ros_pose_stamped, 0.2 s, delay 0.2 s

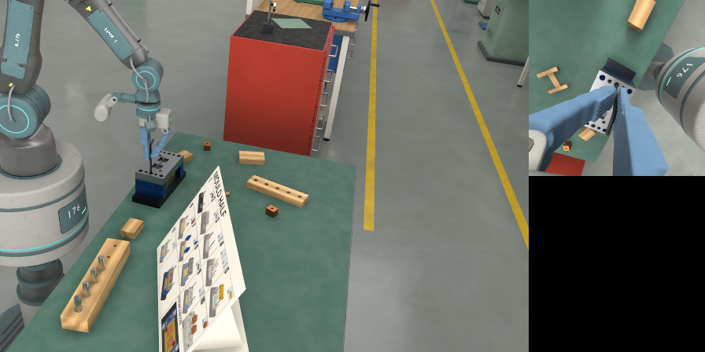R 366 90 155, 1 0 -100, -99 -16 -1, 4. Base. Camera 906 -1093 924, -14 83 -53, 97 23 11
pose: {position: {x: 0.3657, y: 0.0898, z: 0.1547}, orientation: {x: -0.761, y: 0.648, z: -0.003, w: 0.002}}
gripper: {position: 0.0036}
base: {forward: 0.0000, left: 0.0000, turn_left: 0.000}

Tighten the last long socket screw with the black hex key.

pose: {position: {x: 0.3656, y: 0.0896, z: 0.1486}, orientation: {x: -0.768, y: 0.641, z: -0.003, w: 0.002}}
gripper: {position: 0.0000}
base: {forward: 0.0001, left: 0.0001, turn_left: 0.000}
